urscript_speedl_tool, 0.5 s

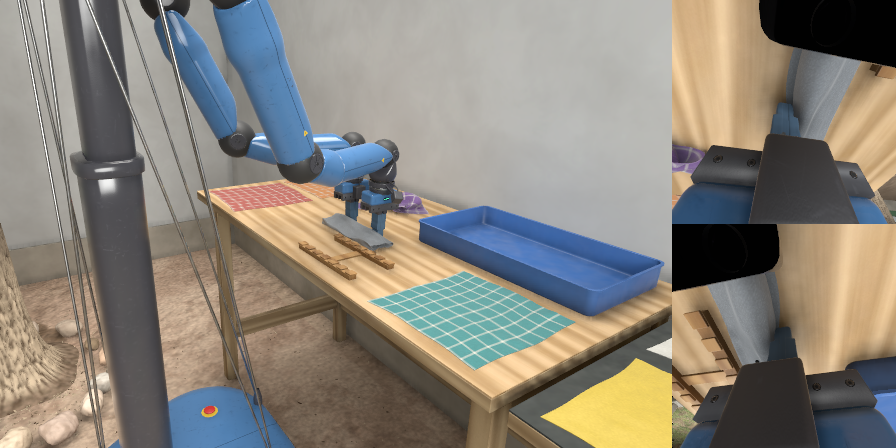R 120 462 1269, -3 100 2, 84 2 55, 0. L 53 462 1373, 1 100 -3, -84 0 -54, 0. Base. Camera 478, 0 32 95, 100 -1 0

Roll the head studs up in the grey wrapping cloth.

speedl(in_tool([0.001, -0.013, 0.001, 0.00, 0.00, 0.00]), a=5) # right
rq_move(255) # right
speedl(in_tool([-0.001, 0.015, 0.002, 0.00, 0.00, 0.00]), a=5) # left
rq_move(255) # left
set_base([0.000, 0.000, 0.000])
